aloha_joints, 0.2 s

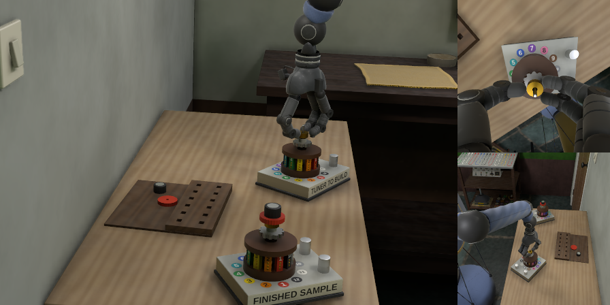R joints 130 35 -130 122 -61 19 -52, 647 -192 133, 0 0 -100, -73 -69 0, 23, tips 0 -23 158, 15 22 161, -15 22 160. Torso joints 564. Base. Camera 789 1602 718, 2 -94 -33, -100 -3 4
[2.261, 0.610, -2.271, 2.138, -1.063, 0.323, -0.915, 0.15, 0.000, -0.023, 0.158, 0.015, 0.022, 0.161, -0.015, 0.022, 0.160, 0.564, 0.000, 0.000, 0.000]

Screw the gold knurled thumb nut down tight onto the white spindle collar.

[2.279, 0.597, -2.302, 2.141, -1.032, 0.327, -1.318, 0.15, 0.000, -0.023, 0.158, 0.015, 0.022, 0.161, -0.015, 0.023, 0.160, 0.566, 0.000, 0.000, 0.000]
